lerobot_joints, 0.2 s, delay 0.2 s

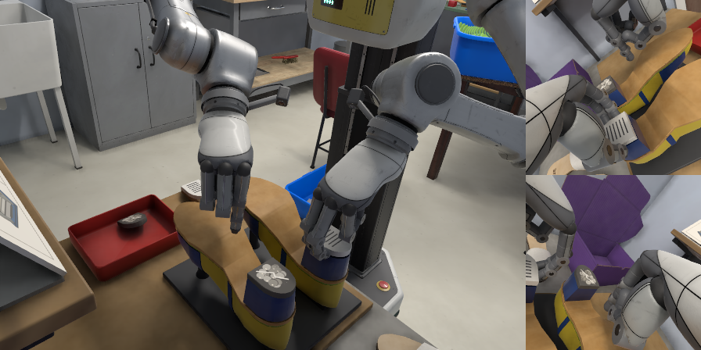R joints 82 11 -79 59 -121 30 -148, 685 249 996, 19 22 -96, 64 71 29, 0, tips 22 48 87, 19 52 135, 7 47 80, -11 43 71. L joints 16 51 -22 124 30 -80 44, 582 341 970, 1 0 -100, -100 0 -1, 37, tips 14 -25 134, 26 -78 135, 7 -78 134, -11 -47 60. Torso joints 805. Base. Camera 964 565 1345, -61 -58 -54, -71 70 5
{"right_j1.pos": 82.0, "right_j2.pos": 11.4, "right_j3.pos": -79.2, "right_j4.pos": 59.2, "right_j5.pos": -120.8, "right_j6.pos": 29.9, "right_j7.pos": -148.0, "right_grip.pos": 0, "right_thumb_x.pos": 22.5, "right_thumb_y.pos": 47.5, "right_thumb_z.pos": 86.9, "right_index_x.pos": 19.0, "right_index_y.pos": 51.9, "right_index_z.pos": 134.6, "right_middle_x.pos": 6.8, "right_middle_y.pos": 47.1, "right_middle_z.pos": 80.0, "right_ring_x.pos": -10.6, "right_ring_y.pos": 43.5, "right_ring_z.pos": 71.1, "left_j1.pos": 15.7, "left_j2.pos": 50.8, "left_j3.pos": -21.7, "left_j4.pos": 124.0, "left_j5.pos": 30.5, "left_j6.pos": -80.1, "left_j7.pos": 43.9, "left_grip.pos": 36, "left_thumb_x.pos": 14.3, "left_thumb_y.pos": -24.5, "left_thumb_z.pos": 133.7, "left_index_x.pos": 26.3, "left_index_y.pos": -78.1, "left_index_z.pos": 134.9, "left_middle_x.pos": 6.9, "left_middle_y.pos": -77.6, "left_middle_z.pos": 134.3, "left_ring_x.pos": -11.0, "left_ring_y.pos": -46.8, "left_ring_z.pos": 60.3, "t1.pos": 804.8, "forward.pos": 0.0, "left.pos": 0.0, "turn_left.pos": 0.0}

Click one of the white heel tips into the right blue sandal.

{"right_j1.pos": 82.1, "right_j2.pos": 11.3, "right_j3.pos": -79.2, "right_j4.pos": 58.7, "right_j5.pos": -120.2, "right_j6.pos": 29.8, "right_j7.pos": -148.6, "right_grip.pos": 0, "right_thumb_x.pos": 22.2, "right_thumb_y.pos": 47.6, "right_thumb_z.pos": 86.9, "right_index_x.pos": 19.0, "right_index_y.pos": 51.8, "right_index_z.pos": 134.8, "right_middle_x.pos": 6.8, "right_middle_y.pos": 47.1, "right_middle_z.pos": 79.9, "right_ring_x.pos": -10.6, "right_ring_y.pos": 43.5, "right_ring_z.pos": 71.0, "left_j1.pos": 15.0, "left_j2.pos": 50.3, "left_j3.pos": -22.4, "left_j4.pos": 122.7, "left_j5.pos": 29.9, "left_j6.pos": -79.1, "left_j7.pos": 43.4, "left_grip.pos": 21, "left_thumb_x.pos": 21.4, "left_thumb_y.pos": -75.0, "left_thumb_z.pos": 109.7, "left_index_x.pos": 22.8, "left_index_y.pos": -51.5, "left_index_z.pos": 127.0, "left_middle_x.pos": 5.5, "left_middle_y.pos": -53.1, "left_middle_z.pos": 124.9, "left_ring_x.pos": -10.9, "left_ring_y.pos": -46.9, "left_ring_z.pos": 60.3, "t1.pos": 803.9, "forward.pos": 0.0, "left.pos": -0.1, "turn_left.pos": 0.0}
